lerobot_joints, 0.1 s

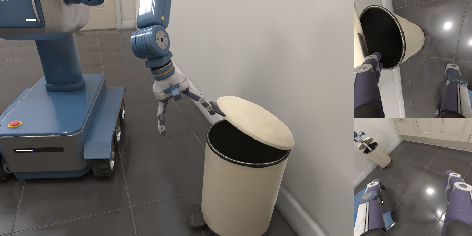R joints 132 41 77 35 -62 -10, 620 -321 556, 32 77 -55, 80 -53 -28, 126, tips 0 -75 146, 12 74 147, -12 74 147. L joints 138 46 100 -84 -50 132, 476 528 423, -1 39 -92, 15 -91 -38, 126, tips 0 75 146, 12 -73 147, -12 -73 147. Torso joints 264. Camera 1122 465 814, -86 5 -51, 5 100 1
{"right_j1.pos": 132.3, "right_j2.pos": 40.8, "right_j3.pos": 77.1, "right_j4.pos": 35.4, "right_j5.pos": -61.5, "right_j6.pos": -9.9, "right_grip.pos": 100, "right_thumb_x.pos": 0.0, "right_thumb_y.pos": -74.9, "right_thumb_z.pos": 145.6, "right_index_x.pos": 11.5, "right_index_y.pos": 73.6, "right_index_z.pos": 146.7, "right_middle_x.pos": -11.5, "right_middle_y.pos": 73.6, "right_middle_z.pos": 146.7, "left_j1.pos": 138.5, "left_j2.pos": 46.1, "left_j3.pos": 100.4, "left_j4.pos": -84.1, "left_j5.pos": -49.9, "left_j6.pos": 131.6, "left_grip.pos": 100, "left_thumb_x.pos": 0.0, "left_thumb_y.pos": 75.1, "left_thumb_z.pos": 145.5, "left_index_x.pos": 11.5, "left_index_y.pos": -73.3, "left_index_z.pos": 147.0, "left_middle_x.pos": -11.5, "left_middle_y.pos": -73.3, "left_middle_z.pos": 146.9, "t1.pos": 263.6}

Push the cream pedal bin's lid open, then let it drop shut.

{"right_j1.pos": 132.3, "right_j2.pos": 40.9, "right_j3.pos": 77.2, "right_j4.pos": 35.4, "right_j5.pos": -61.4, "right_j6.pos": -9.9, "right_grip.pos": 100, "right_thumb_x.pos": 0.0, "right_thumb_y.pos": -74.9, "right_thumb_z.pos": 145.6, "right_index_x.pos": 11.5, "right_index_y.pos": 73.6, "right_index_z.pos": 146.8, "right_middle_x.pos": -11.5, "right_middle_y.pos": 73.6, "right_middle_z.pos": 146.8, "left_j1.pos": 145.4, "left_j2.pos": 50.0, "left_j3.pos": 98.4, "left_j4.pos": -83.1, "left_j5.pos": -58.6, "left_j6.pos": 124.7, "left_grip.pos": 100, "left_thumb_x.pos": 0.0, "left_thumb_y.pos": 75.1, "left_thumb_z.pos": 145.4, "left_index_x.pos": 11.5, "left_index_y.pos": -75.7, "left_index_z.pos": 146.1, "left_middle_x.pos": -11.5, "left_middle_y.pos": -74.1, "left_middle_z.pos": 146.5, "t1.pos": 263.6}
